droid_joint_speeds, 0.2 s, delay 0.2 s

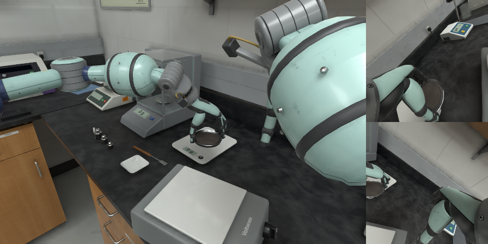R joints 90 48 -61 104 -114 95 -131, 585 -233 275, 0 0 -100, 100 0 0, 96, tips 15 -12 123, 21 106 124, 4 106 125, -13 107 122. L joints 90 21 -86 87 63 -65 44, 639 -9 135, 3 0 -100, -90 44 -2, 84, tips 15 0 125, 21 -98 127, 4 -99 125, -12 -94 122. Torso joints 419. Camera 184 -369 488, 62 63 -47, 72 -69 1

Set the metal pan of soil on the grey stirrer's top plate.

[0.06, -0.03, 0.01, -0.06, 0.03, 0.04, -0.03, 0.00, 0.000, 0.000, 0.000, 0.000, 0.000, 0.000, 0.000, 0.000, 0.000, 0.000, 0.000, 0.000, 0.15, -0.12, -0.06, 0.40, 0.04, -0.06, 0.21, 0.28, 0.000, 0.000, 0.000, 0.000, 0.000, 0.000, 0.000, 0.000, 0.000, 0.000, 0.000, 0.000, -0.030]
